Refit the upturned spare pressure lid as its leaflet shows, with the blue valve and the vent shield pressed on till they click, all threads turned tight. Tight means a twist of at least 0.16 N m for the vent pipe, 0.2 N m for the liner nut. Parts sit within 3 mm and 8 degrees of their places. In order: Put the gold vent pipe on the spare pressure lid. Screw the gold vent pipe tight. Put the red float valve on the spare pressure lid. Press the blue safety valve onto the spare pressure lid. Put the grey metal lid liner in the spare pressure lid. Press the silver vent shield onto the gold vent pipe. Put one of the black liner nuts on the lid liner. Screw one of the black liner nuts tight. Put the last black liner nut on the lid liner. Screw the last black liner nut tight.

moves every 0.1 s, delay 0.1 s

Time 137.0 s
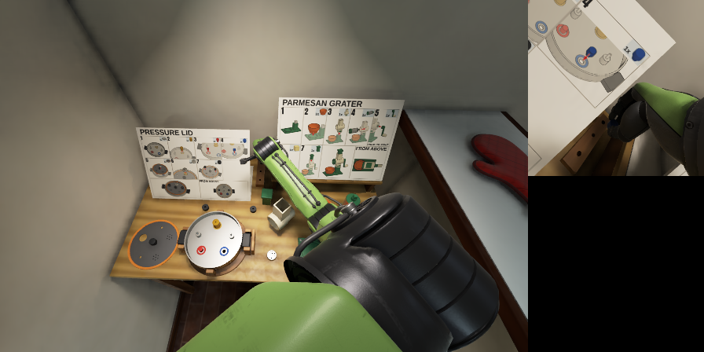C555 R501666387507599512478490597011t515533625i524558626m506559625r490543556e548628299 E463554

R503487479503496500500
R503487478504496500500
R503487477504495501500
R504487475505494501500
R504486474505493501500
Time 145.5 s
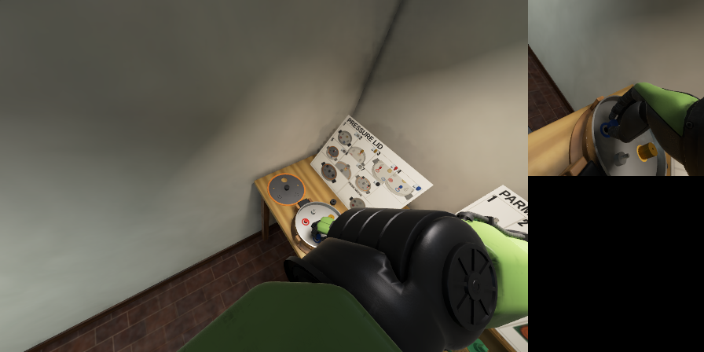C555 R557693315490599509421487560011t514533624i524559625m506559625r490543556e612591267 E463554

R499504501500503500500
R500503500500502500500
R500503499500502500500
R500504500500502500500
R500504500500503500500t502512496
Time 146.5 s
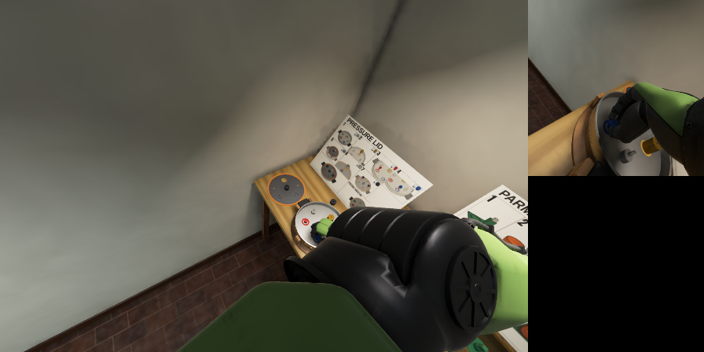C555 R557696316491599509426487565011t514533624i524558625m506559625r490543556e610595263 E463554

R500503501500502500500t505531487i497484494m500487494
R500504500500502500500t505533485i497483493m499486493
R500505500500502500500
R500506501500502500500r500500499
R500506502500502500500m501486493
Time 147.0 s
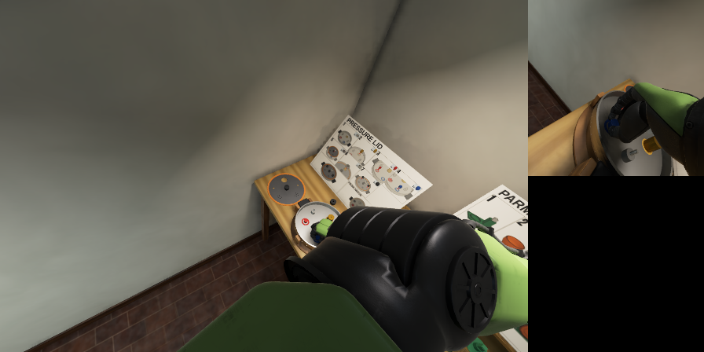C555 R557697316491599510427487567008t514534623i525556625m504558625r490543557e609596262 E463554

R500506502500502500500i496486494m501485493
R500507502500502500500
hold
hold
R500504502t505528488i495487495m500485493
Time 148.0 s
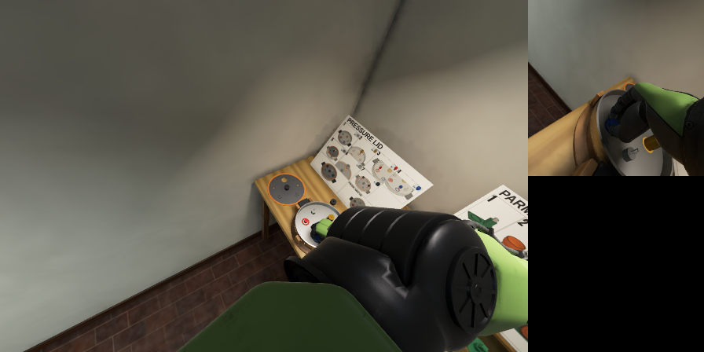C555 R557698316491599508429488569009t514534624i525558626m506559626r490543556e609596262 E463554

R499500501
Rt503518494i498491497
Rm500491496
R499500501501499500500t503517495i498491497
R500500500
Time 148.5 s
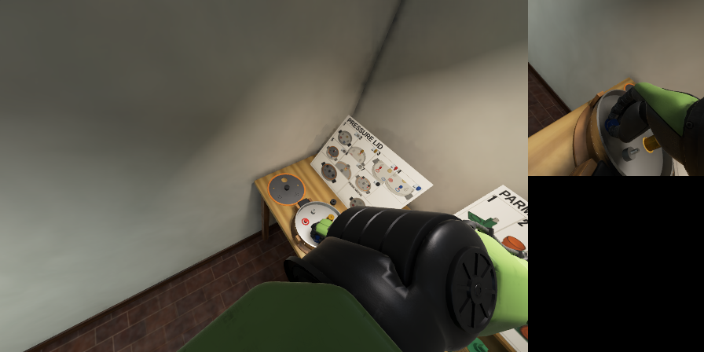C555 R557698316491599509428487568009t514534624i525558626m505559626r490543556e609596262 E463554

R500500500501499500500
Rt502516494
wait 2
Rt501508498i499496499m500495498
Rt500500501i500499500m500499500
Rt500499500i500501500m500502500
Rt500497500i500503500m500503500
Rt500496499i500504499m500504499
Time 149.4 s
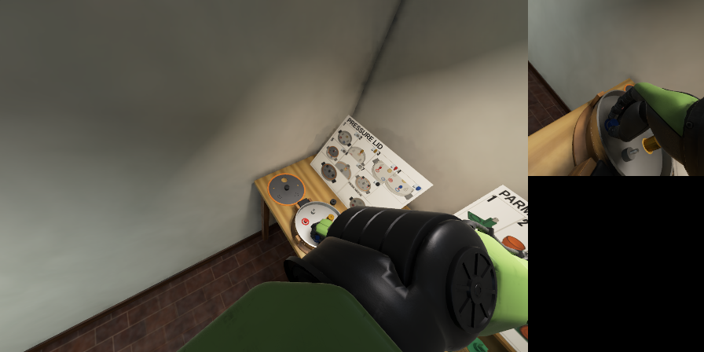C555 R557697316491599510427487567012t514533624i525560626m505560626r490543556e609596262 E463554

Rt500492500i499509499m500507499r500499502
Rt501488501i499509500m501508500r500498506
Rt501488501m501506500r500497507
R501500499500500500500t501488501r500499506
Rt501490501r500500504
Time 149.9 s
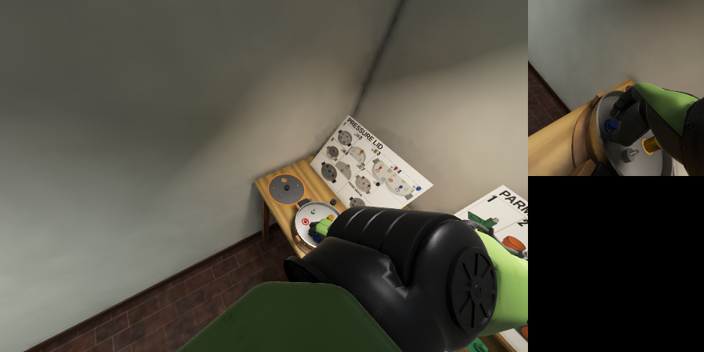C555 R556697316491599510427487567029t514526624i524570626m506570626r490541561e609596262 E463554

Rt501492501r500500503
hold
hold
R501499500497503498500
R500495501494506495500
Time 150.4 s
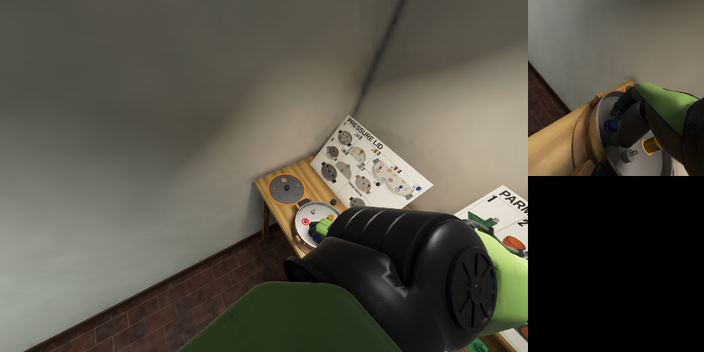C555 R557697316491599509427487567035t515521624i524571626m506571625r490540566e609596262 E463554

R499492502493508494500t500501500
R499491502494507495500t500506500
R499494500497504497500
hold
Rt499502500
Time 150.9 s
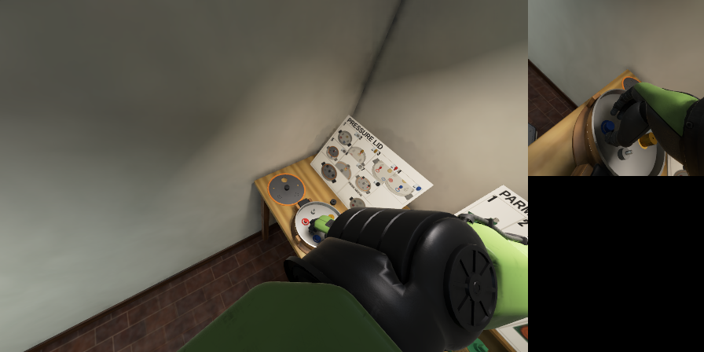C555 R557694316500600501434499575034t516522625i524571626m506571625r490540566e611592266 E463554

R500500500500500500500
Rt500505500i500495500m500496500
Rt500506500i500494500m500495500
Rt500506500i500494500m500495500
Rt500506500i500494500m500495500
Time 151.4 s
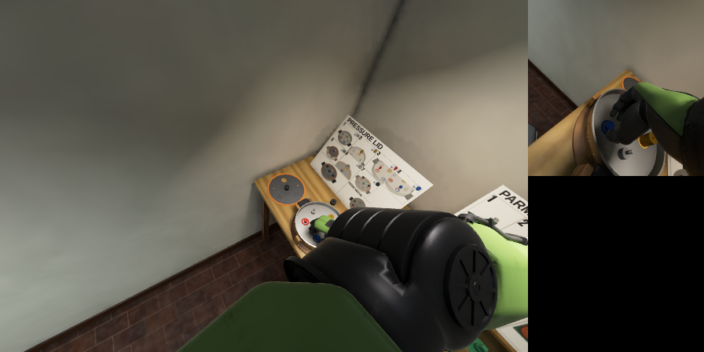C555 R557694316500600501434499575024t515528625i524566626m506567625r490540566e611592266 E463554

Rt500505500i500494500m500495500
Rt500505500i500494500m500495500
Rt500505500i500494500m500495500
Rt500506500i500493500m500495500
Rt500506500i500493500m500495500
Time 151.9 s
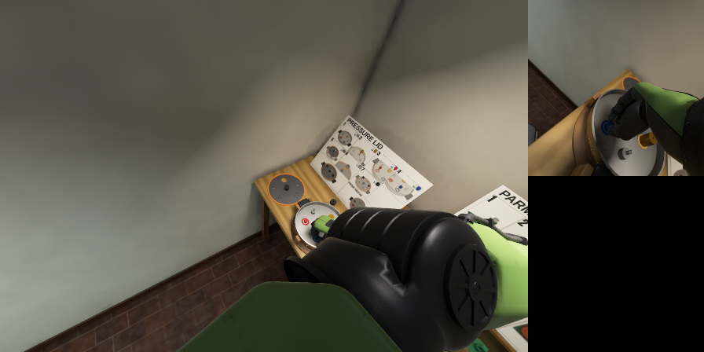C555 R557694316500600501434499575009t515535625i524557626m506560626r490540566e611592266 E463554

Rt500506499m500494499
Rt500505500m500494500
R500502500500502500500t500504499i499497499m500499500
R500504500499504500500t500508497i498495498m500498498r500500499
R500506500500505500500t501510497i498495498m500497498r500500497
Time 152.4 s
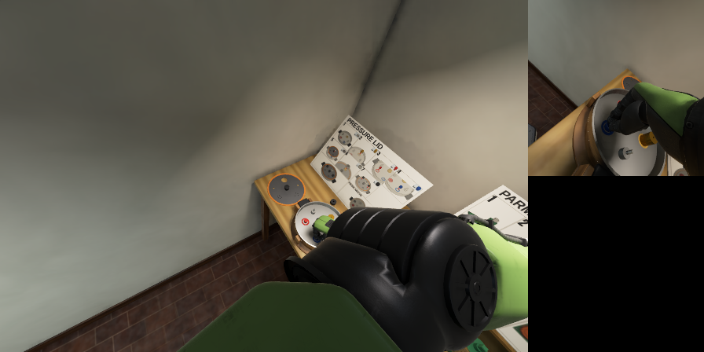C555 R557694316499600501436499577000t515542625i524551626m506553625r490540566e611592265 E463554

R500506500500504499500t501511496i499495498m500496498
R501507500500503499500t502516494i498493497m500495498r500500497
R502509500500503500500r500500497
Rr500500497
R503509501t504515495r500500497
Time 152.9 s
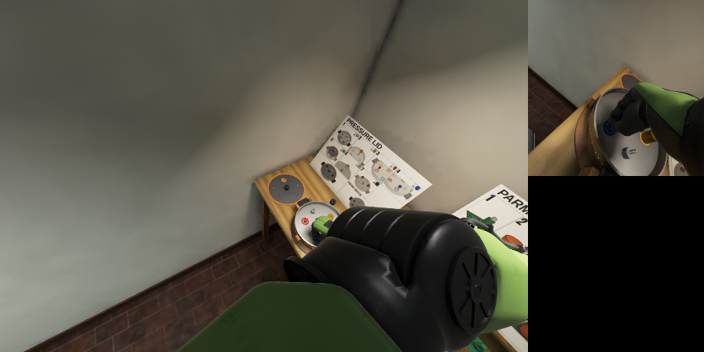C555 R556695317500600500440500580000t512542624i523550625m506551624r490540561e610595265 E463554

hold
Rm499497498r500501498
R504507501500500500500t504514495i499495498
R504496501499495500500t504506498i500502500m500503500r500500501
R503485500498490499500t503490500i501512501m501515501r500499505
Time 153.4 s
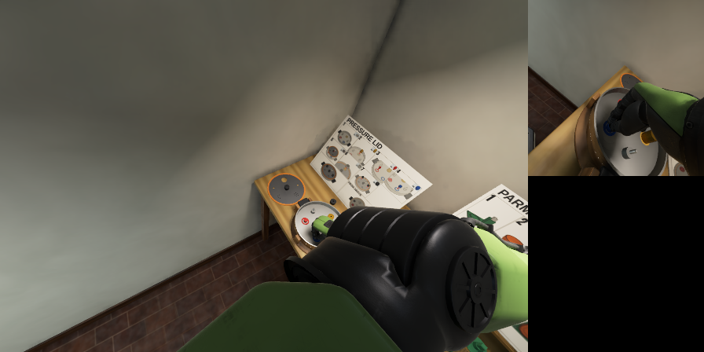C555 R556695317500600500440500580000t513543624i523550625m505551624r490541558e610595265 E463554

R499479501498487499500t501477501i501518501m501520501r500498506
R497480502499488499500t500477501i501519500m500518501r500500506
R494486507503489498500t500486500i500514499
R491492514507490498500
R489495521510491498500
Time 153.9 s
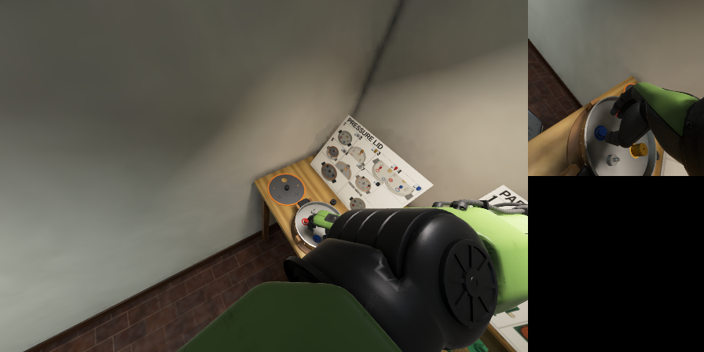C555 R555687318504600501424502565038t515520625i524573625m506574626r490540566e613583277 E463554

R488496525511493498500
R487495528511495498500
R487495530511497499500
R487495531510499500500
R487495531509502501500
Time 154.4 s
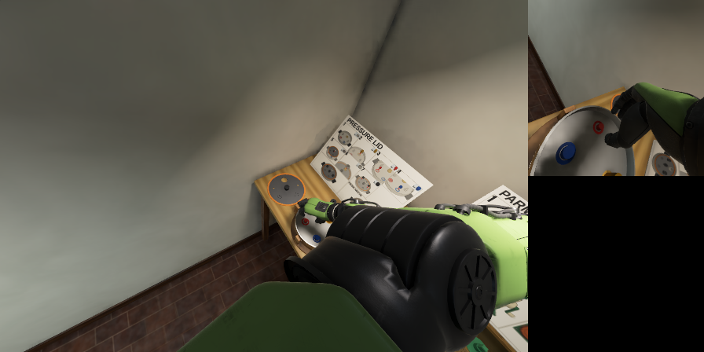C555 R548684333505598520418493557040t515519625i524574625m506574626r490540566e611589278 E463554

R488496531507505502500
R488497532506507503500
R489498532505509503500
R489499531504511504500
R489500530503512504500
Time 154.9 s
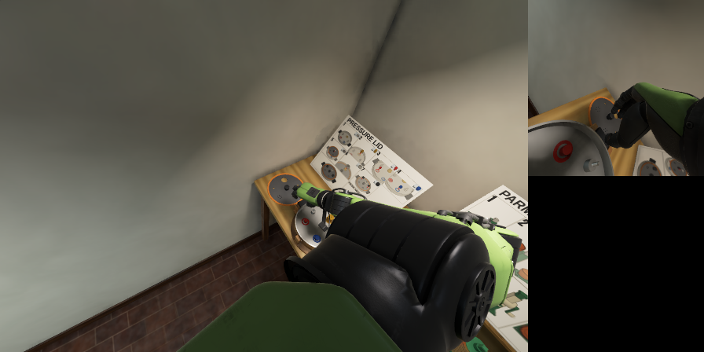C555 R542682350504595531426482565040t515519625i524574625m506574626r490540566e605599278 E463554

R490501528502512504500
R491502526501512504500
R493504525500513504500
R494506523499513503500
R494507522498513502500
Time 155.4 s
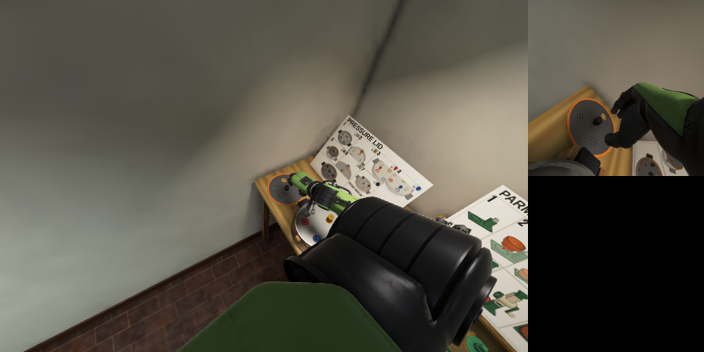C555 R538683364504595531444476579040t515519625i524574625m506574626r490540566e595611279 E463554

R494508520498513502500
R494509519497513502500
R495510518496513502500
R495511517495512501500
R496511515495512500500
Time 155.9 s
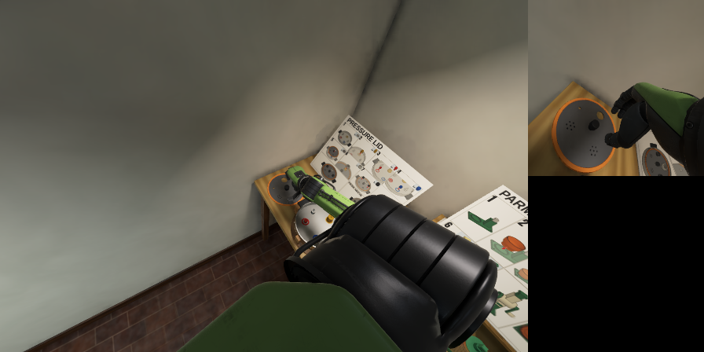C555 R535688373507597524465480592040t515519625i524574625m506574626r490540566e582620282 E463554

R496512514494512500500
R497512513494512500500
R497512512493511500500
R496512510493511499500
R496511509493510499500
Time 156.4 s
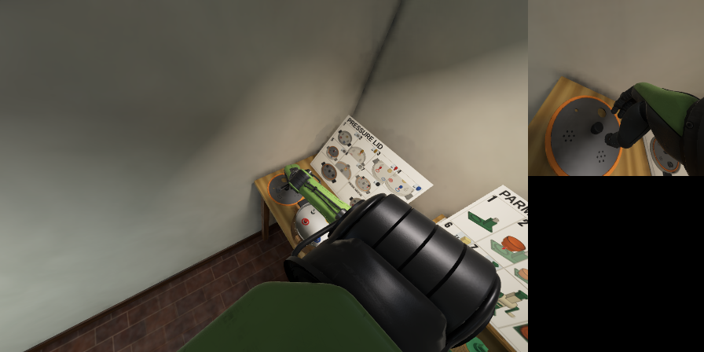C555 R533695379511599511486491599040t515519625i524574625m506574626r490540566e569626289 E463554

R497506505495506499500
hold
hold
hold
hold
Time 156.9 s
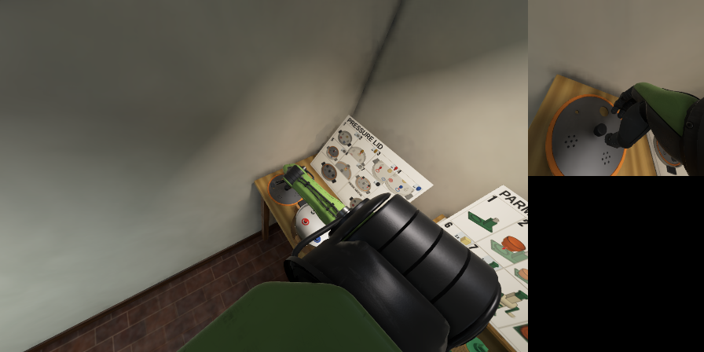C555 R532698381513599504493497600040t515519625i524574625m506574626r490540566e562627293 E463554

R498507500499504504500
R495513499499508507500
R496516499498509508500
R500516500499508506500
R501514500499507505500
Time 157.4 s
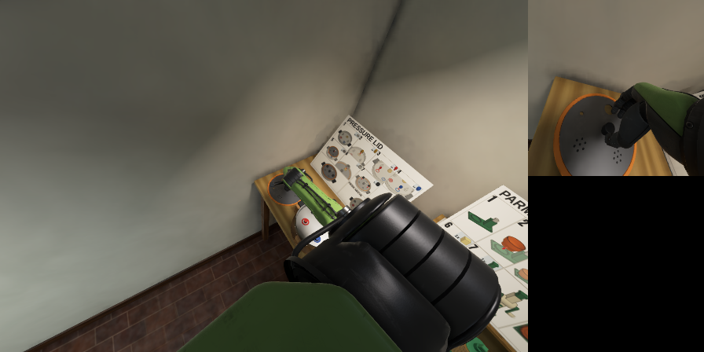C555 R531703380504600501504499600040t515519625i524574625m506574626r490540566e559628293 E463554

R500510499499505504500
R500504500
hold
hold
hold
Rt500506500i500496501m500495500
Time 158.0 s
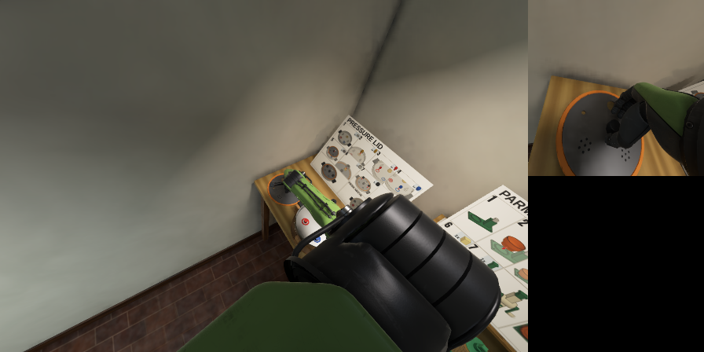C555 R531706380500600500509500600040t515519625i524574625m506574626r490540566e557628294 E463554

hold
Rt500506500i500495500m500494500
Rt500500499i500493500m500494500
R500500500t500499500i500493500m500494500
Ri500494500m500494500
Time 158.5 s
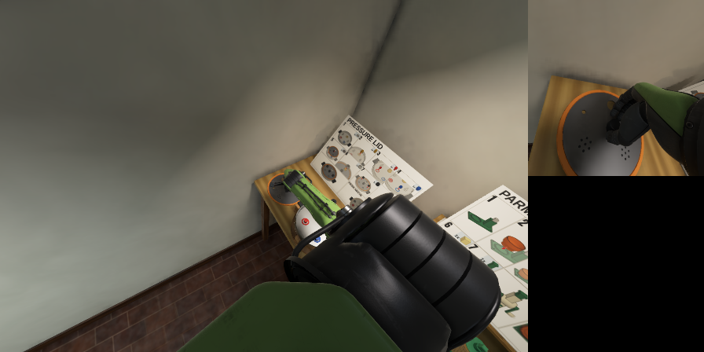C555 R531706380500600500509500600027t515524624i524567626m506566626r490540566e557628294 E463554

Ri500493499m500494499
Ri500493500m500494500
Ri500494500m500495500
Ri499494500m500495500
Rt500506499i499498499m500499499
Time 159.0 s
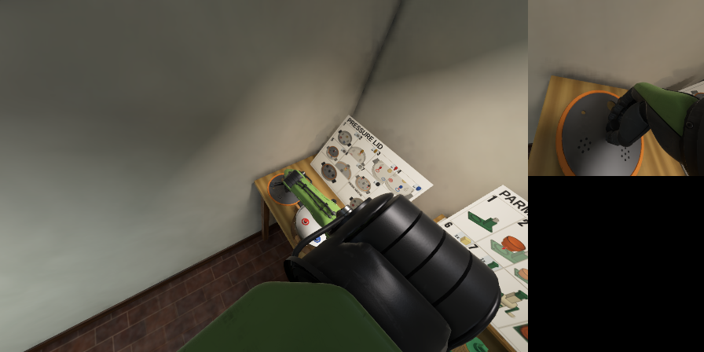C555 R531706380500600500509500600020t515523625i524557626m506558626r490540566e557628294 E463554

Rt501514497i499496498m500497498r500500498
Rt502521494i498493496m500494496r500500497
Rt502521494i498491496m500492496r500500497
Rt502521494i498489496m499490495r500500497
Rr500500497
Rr500500497
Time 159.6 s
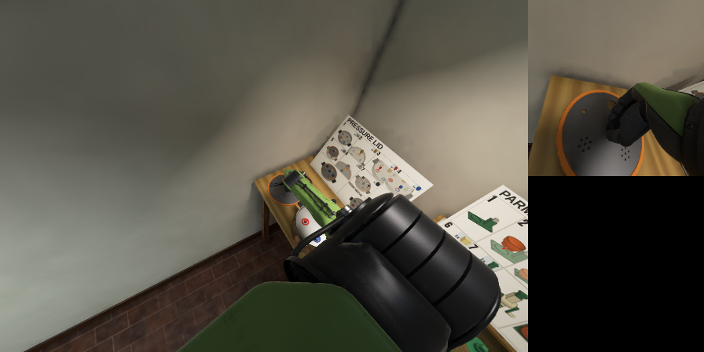C555 R531707380500600500509500600016t515526624i524557625m506557625r490540562e557628294 E463554

Rr500500497
hold
R500498500m500491496r500501498
R500494500500501500500
R500488500
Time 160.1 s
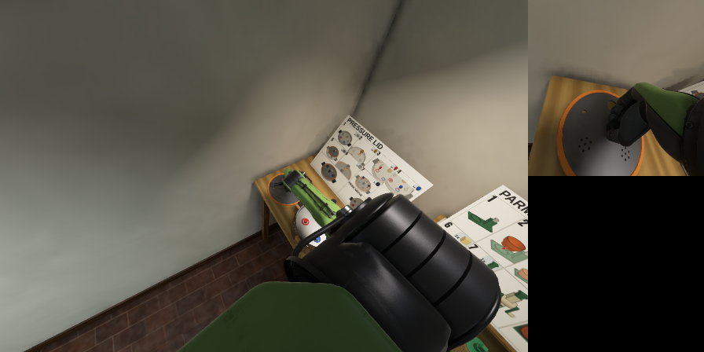C555 R531706380500600500509500600015t515526624i524556625m505557625r490541558e557628294 E463554

R500482500501502500500r500501499
R500477500502503501500
R501474501504502502500
R503474503506501503500r499501499
R504475502507501504500
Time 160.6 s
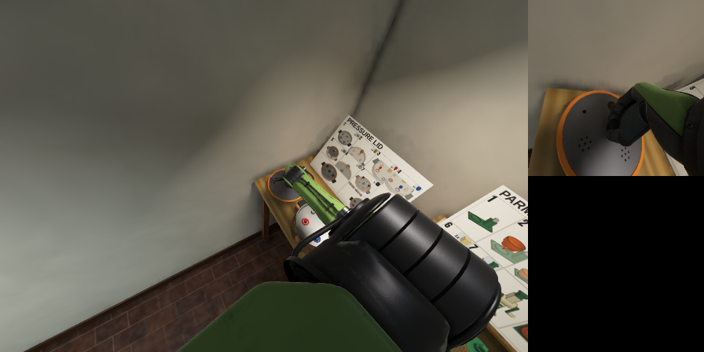C555 R531697381499600504513497599015t515527624i524556625m505557625r490542556e563627292 E463554

R505473501507500504500
R507472498506499503500
R511469493506499501500
R517465486505500500500
R521464480503504500500
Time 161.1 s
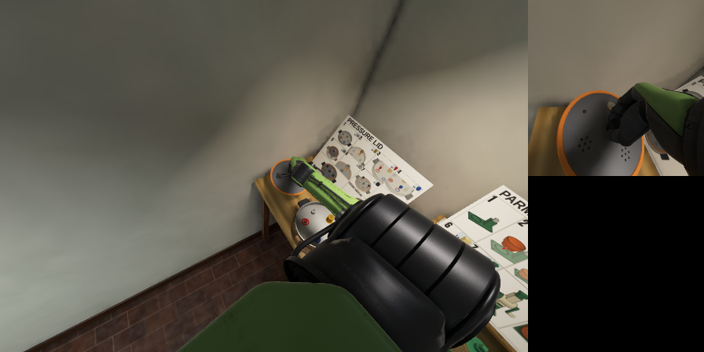C555 R535682381494599515513486598015t515527624i524556625m505557625r489543556e577621289 E463554

R524467474500510500500
R522473473498515501500
R519479474498518501500
R514486481499515501500
R507494490
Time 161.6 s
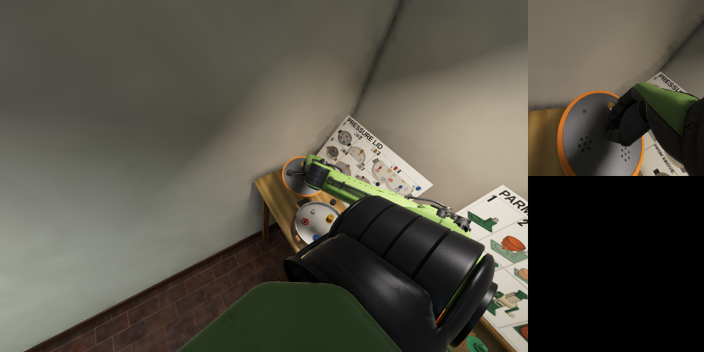C555 R546666369496598518532485594015t515527624i524556625m505557625r489543556e595606289 E463554

hold
hold
hold
hold
hold
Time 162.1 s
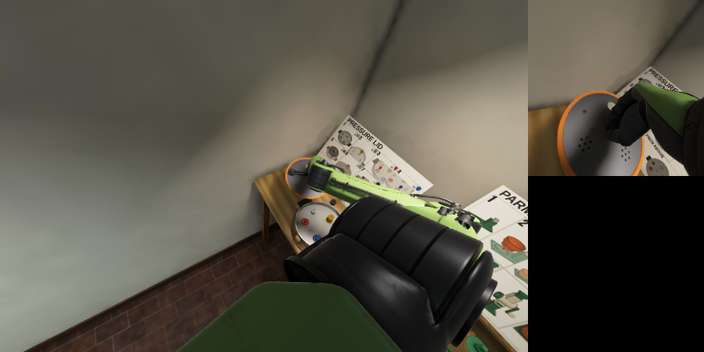C555 R549665367496598517538485591015t515527624i524556625m505557625r489543556e597604289 E463554

R499500499
hold
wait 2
R500501500
R500508500e500509500
R499515499e500517500
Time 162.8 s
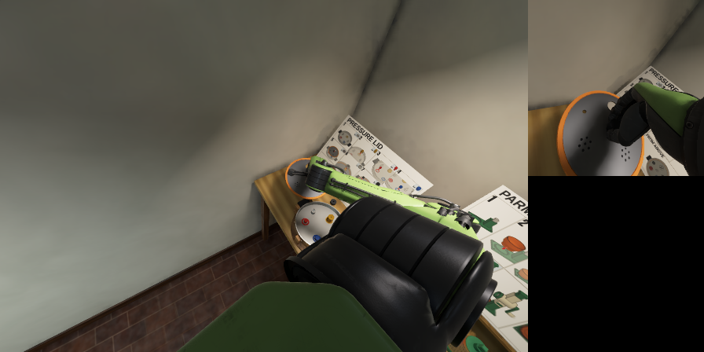C555 R549665367496598517538485592015t515527624i524556625m505557625r489543556e597604289 E463554

R499518499e500520500
R499514499e500515500
R500507499
hold
hold
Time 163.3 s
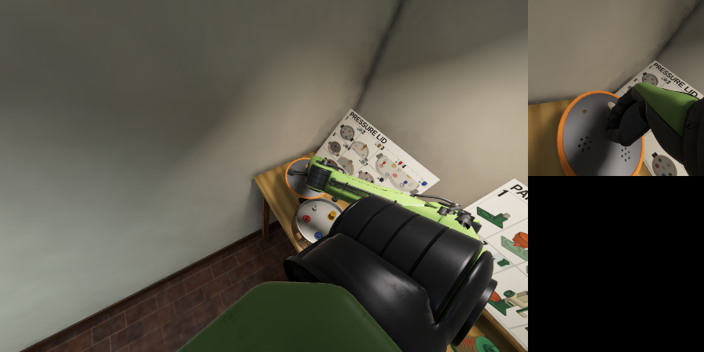C555 R548665366496598517538485591015t515527624i524556625m505557625r489543556e597604289 E463554

hold
hold
R504498492499508502500
R508497484499516504500
R509497480499519504500
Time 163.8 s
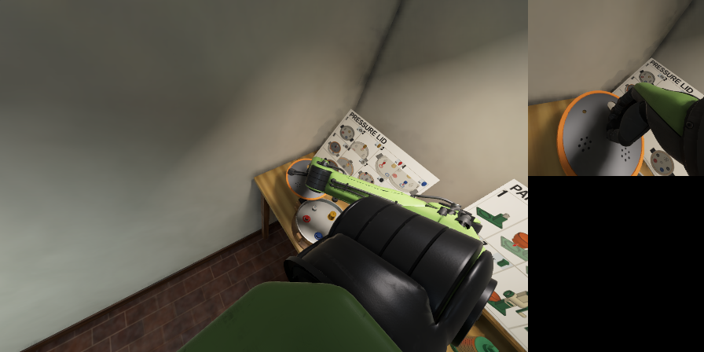C555 R550665364496598517545486588015t515527624i524556625m505557625r489543556e597604288 E463554

R509497480500519504500
R509497479500520504500
R509498478500520503500
R509500476499520503500
R509501474499519502500
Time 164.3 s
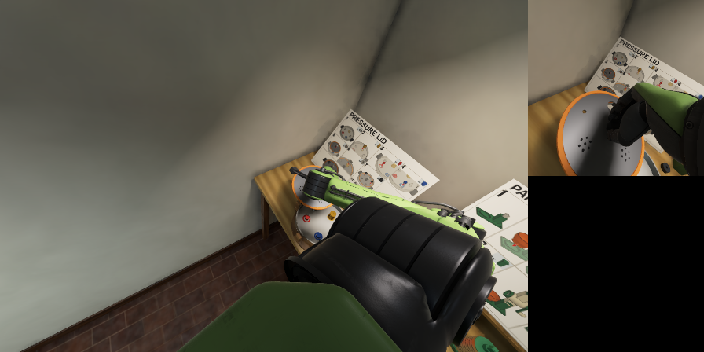C555 R555663354495598519574491567015t515527624i524556625m505557625r489543556e598605285 E463554

R508503471498519501500
R507507467496519501500
R506512464493518499500
R505518463490516498500
R503526471489513499500
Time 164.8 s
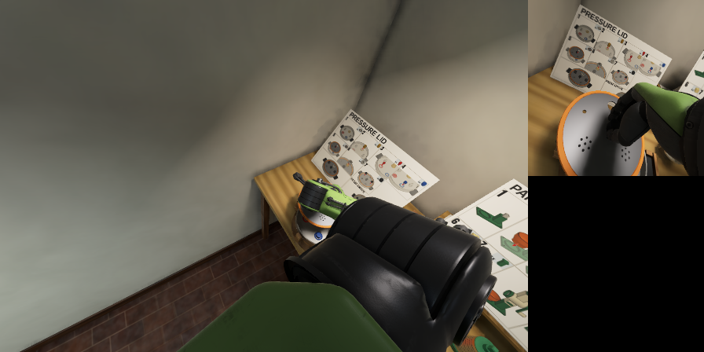C555 R559668337500599512592495539015t515527624i524556625m505557625r489543556e595611278 E463554

R502531481491510500500
R501521491495506500500
R500508497t501520495i497489496
hold
R499499500500500500500
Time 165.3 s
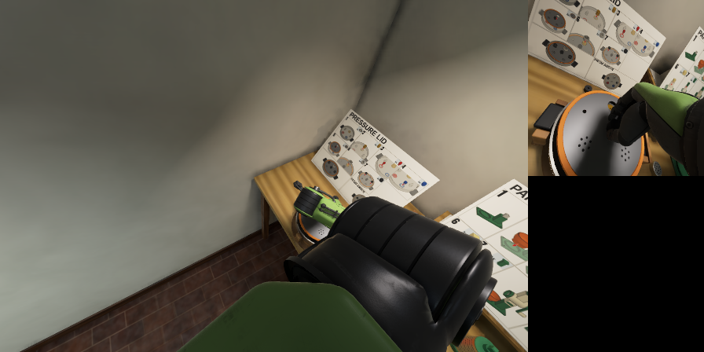C555 R561678329502600502596498527015t515527624i524556625m505557625r489543556e589618272 E463554

R499499500
R499502500500500501500
R499504500
R500504500
R500503500
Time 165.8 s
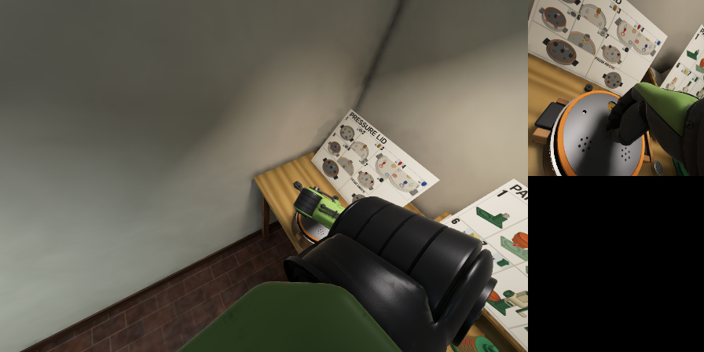C555 R560679329501600502596499527015t514527625i524556626m505557625r489543556e589618272 E463554

R500503500500500501500
R499503500
R500502499
R500501499
R500501500
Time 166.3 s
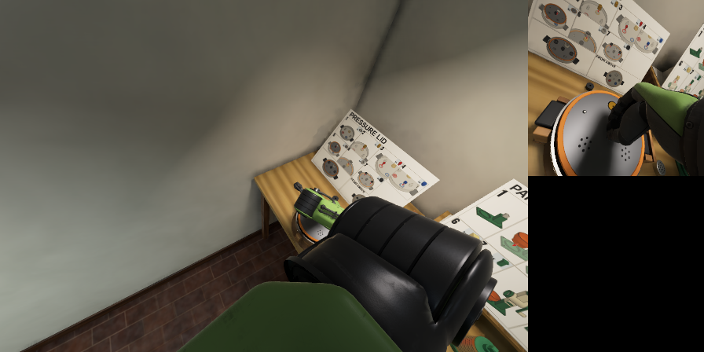C555 R560681329500600502596500527015t514527625i524556626m505557625r489543556e588619271 E463554

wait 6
R499499500
hold
hold
hold
R500502499
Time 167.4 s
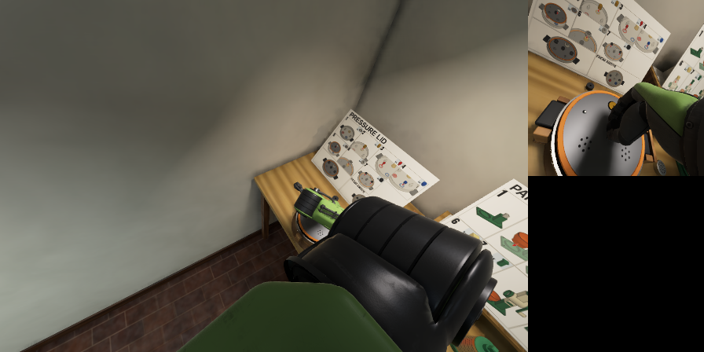C555 R560681330500600501596500527015t514527625i524556626m505557625r489543556e588619271 E463554

R500505499499499501500
R500507500
R500506500
hold
hold
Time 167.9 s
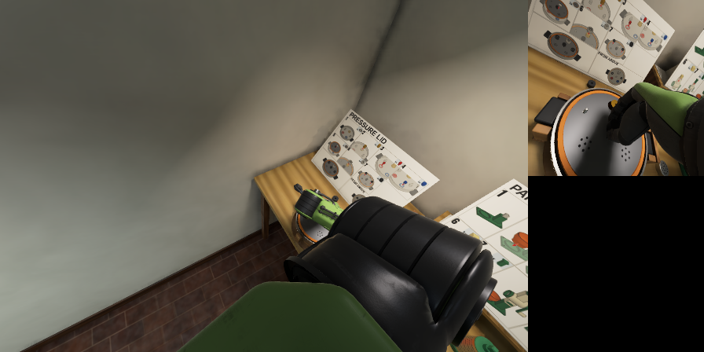C555 R561684330499600500596501528015t515527625i524556626m505557625r489543556e588619271 E463554

R499500499
hold
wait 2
Rt501510498i499494498m500495498
Rt500501500i500499500m500499500
Rt500499500i500502500m500502500
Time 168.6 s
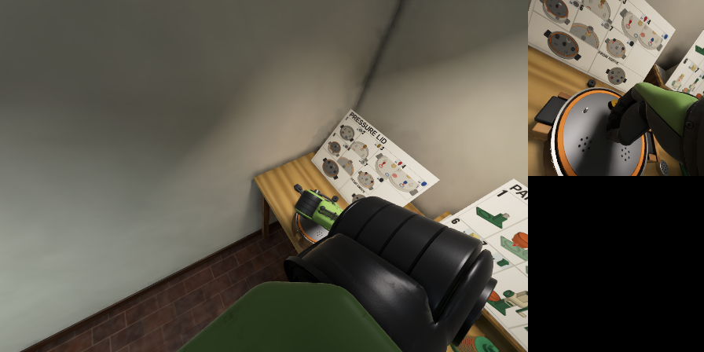C555 R560684329499600500596501528016t514526625i524556626m505557625r489543556e588619271 E463554

Rt500498500i500503500m500503500
Rt500497500i500504500m500504500
Rt500494500i500511500m500510500r500499502
Rt500491500i499515500m500513500r501498506
Rt501495500r501497507
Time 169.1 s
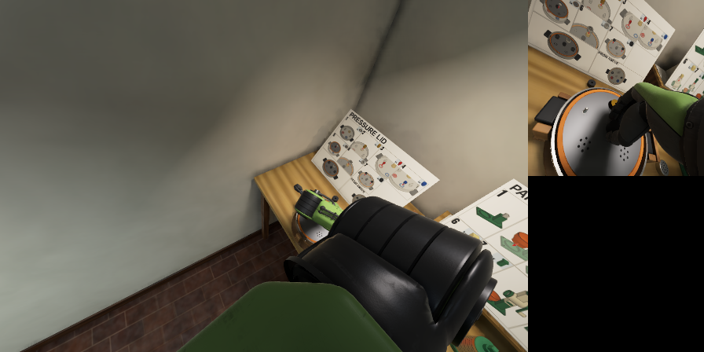C555 R560684329499600500596501528027t514521625i524563626m505563626r489543556e588619271 E463554

Rt501501500m501506500r500499506
Rm501502500r500500504
Rr500500503
hold
hold
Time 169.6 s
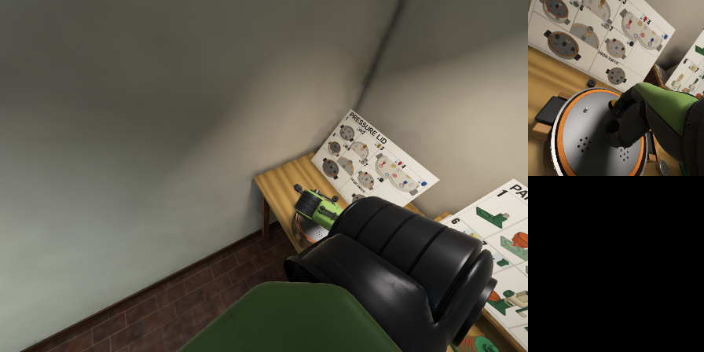C555 R560684329499600500596501528040t515519625i523575626m506574626r490540566e588619271 E463554

hold
R500495500t500496500i500504500m500504500
R499488500501498499500
R499480500501496498500
R501478498502497498500
R503484493504504499500
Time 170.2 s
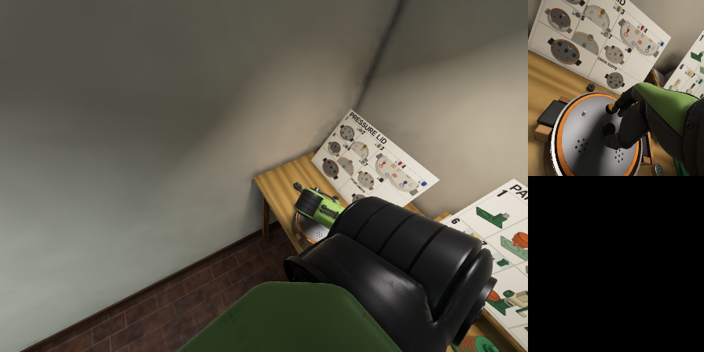C555 R560678330501600502595499531047t515516625i523578626m506578626r490540566e589618271 E463554

R506492487506512501500
R508496482508516501500
R509498478508516502500
R509498474507516502500
R510499470506516501500
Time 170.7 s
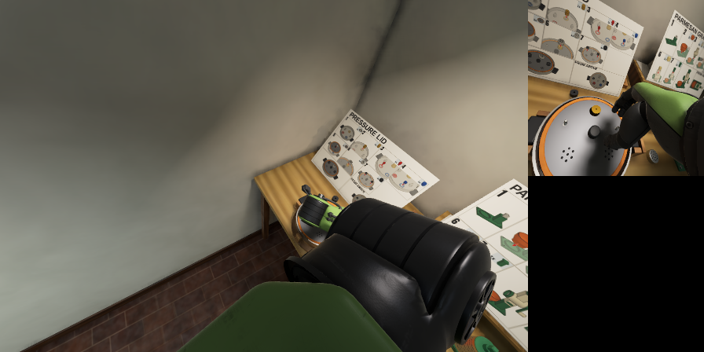C555 R564674321501599514600498509048t515516625i523578626m506578626r490540566e594614268 E463554

R511501465505517501500
R511503459504517502500
R510505454501515501500
R508508452496512501500
R507514454491507500500
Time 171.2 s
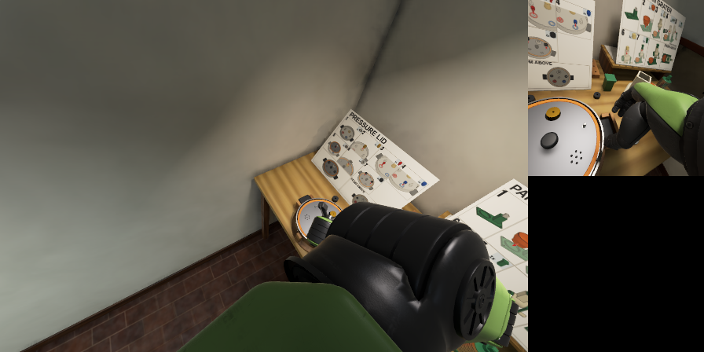C555 R570675301504598520598500480048t515516625i523578626m506578626r490540566e598610255 E463554

R506519457488503500500
R507523463485498500500
R508526469484494500500
R509527477485491501500
R508524484486491501500
